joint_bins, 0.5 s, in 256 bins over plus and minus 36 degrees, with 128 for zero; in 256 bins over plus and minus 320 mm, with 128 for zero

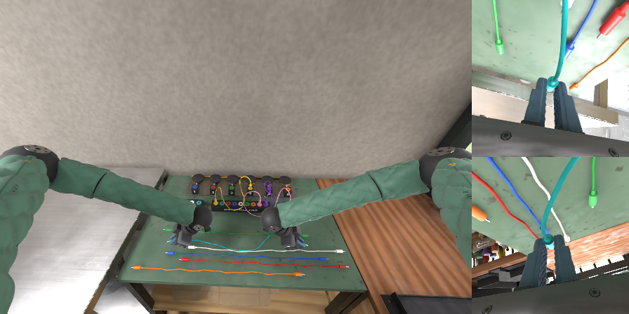R joints 84 36 -126 118 65 -100 9, 561 -255 87, 0 -66 -76, 99 -11 10, 11. L joints 84 40 -125 119 62 -100 4, 557 280 87, 0 65 -76, -100 -7 -6, 11. Torso joints 883. Base. Camera 154 2 813, 81 3 -58, 3 -100 0

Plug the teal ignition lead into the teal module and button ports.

112 122 170 145 108 159 230 0 123 171 155 155 108 191 164 0 128 128 128 128
